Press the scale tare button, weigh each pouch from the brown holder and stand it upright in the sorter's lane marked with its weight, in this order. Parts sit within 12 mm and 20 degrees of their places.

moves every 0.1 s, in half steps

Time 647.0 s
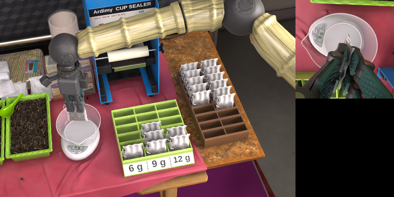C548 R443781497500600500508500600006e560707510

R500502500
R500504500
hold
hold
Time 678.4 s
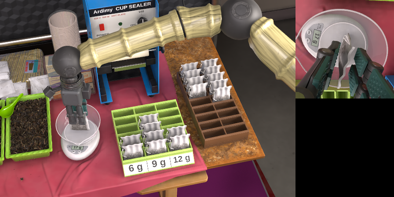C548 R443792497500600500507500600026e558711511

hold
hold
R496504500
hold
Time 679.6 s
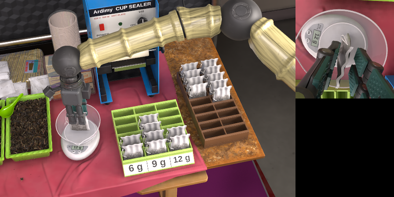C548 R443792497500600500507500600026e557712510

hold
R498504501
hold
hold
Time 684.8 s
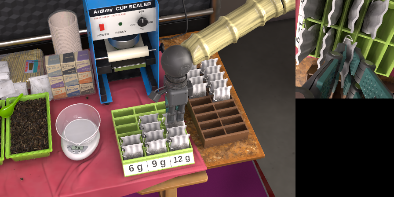C548 R518791494499600500479500598008e621704539

R501482497503500510500
R503490496505498515500
R503496496507498519500
R503496496506498517500
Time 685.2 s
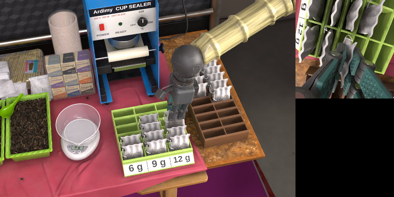C548 R519788494488599504478494597008e627704540

R501498497506500512500
R499500498505500509500
R499500498503500505500
hold
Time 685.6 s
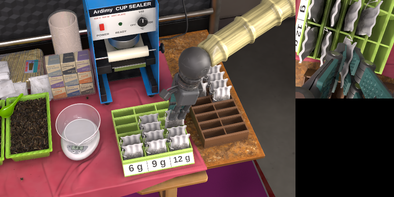C548 R520788493482598507479490597008e631704541

hold
hold
hold
R496512500
R493522499
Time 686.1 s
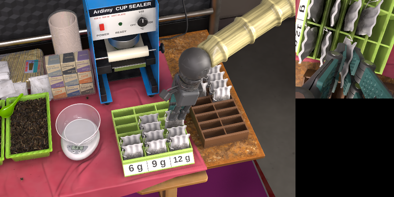C548 R519789493482598507479490597008e631704541

R494528501
R496528500
R497534499
R497540499
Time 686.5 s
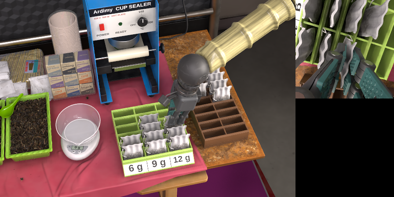C548 R519795493482598507479490597008e629706541

R498538501
R499528498
R499516498
hold
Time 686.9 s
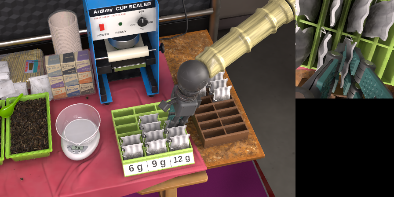C548 R519800493482598506479490597008e627708542

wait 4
R496502500
hold
hold
hold
R497504499500500500512
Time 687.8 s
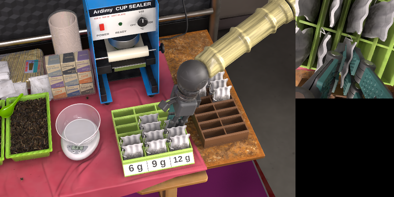C548 R519800493482598506479490597008e627708542

hold
hold
hold
R497490499
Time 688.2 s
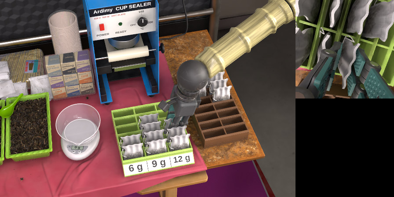C548 R519800493482598506479490597020e627708542

R497470499
R501454502
R504448504e554498504
R517454516498500496500
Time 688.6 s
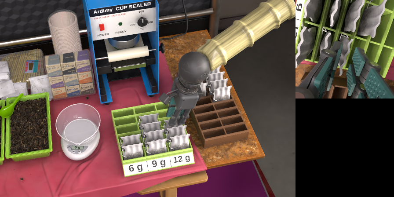C548 R519790494482598507479490597020e630705541

R536468531497498495500
R556482548498498492500
R571496560497500490500
R576502567496500488500
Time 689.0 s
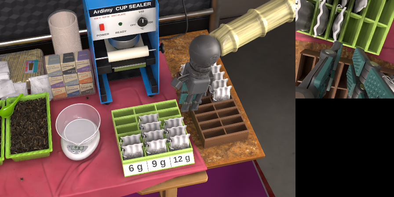C548 R531785503486599504478493597020e645709543

R579504568495498487500
R579504568498498487500
R579506568498500487500
R574508561498500487500
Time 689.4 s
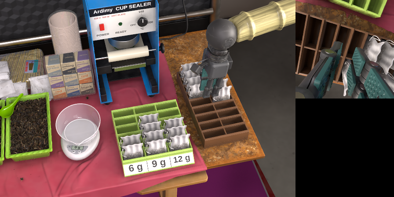C548 R548785517494600502476497597020e664718544

R562514552497500490500
R541518537498500492500
R522524520
R506520508
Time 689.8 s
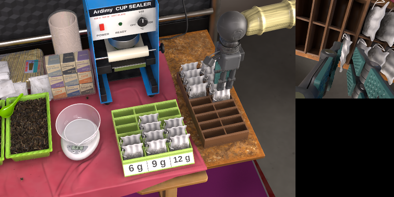C548 R558789526499600499476500597020e674725543

R499512503
hold
hold
hold
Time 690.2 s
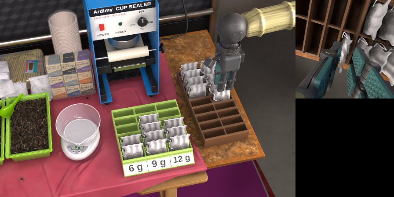C548 R559790526499600500476500597020e674725543

R498516501
R499530503
R498540501
R496540500
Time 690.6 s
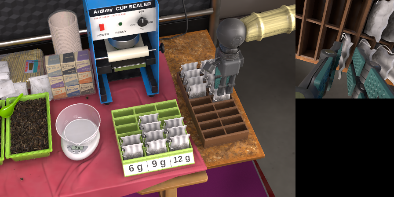C548 R559796526499600500476500597020e674727544

R496532500
R497522499
R497512499
R497506499
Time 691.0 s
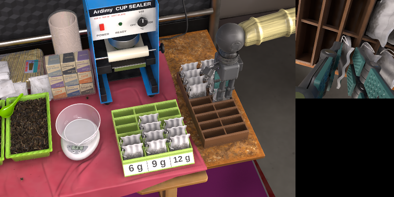C548 R559800526499600500476500597020e674727544

hold
R498502501500500500486
R498502501
hold
hold
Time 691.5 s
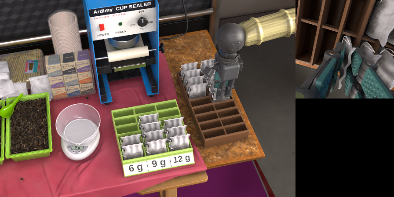C548 R559800526499600500476500597011e674728544

R497500499
R497480499
R497458499e529514494
R496434497500500500497e530508494
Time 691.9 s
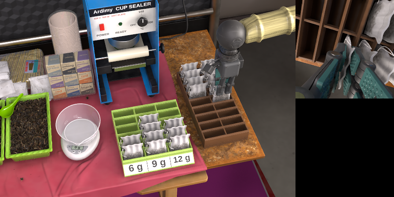C548 R559795526499600500476500597008e674727544

R497422499e528504493
R497422499e528500493
R495434498e520502495
R479448495501502497500
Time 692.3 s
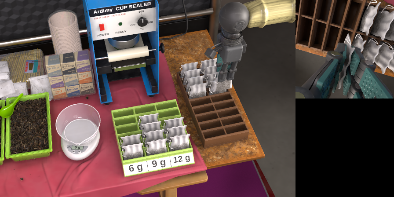C548 R559779526499600500476500597008e675723543

R459462489
R428476483500504500500
R407486475500508500500
R394496473500510500500
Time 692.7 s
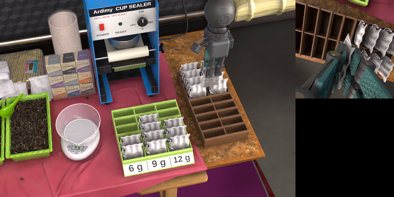C548 R546772523500600500479500598008e660712543

R389500471500508500500
R389502471500508500500
R392502472501508502500
R392502472501508502500
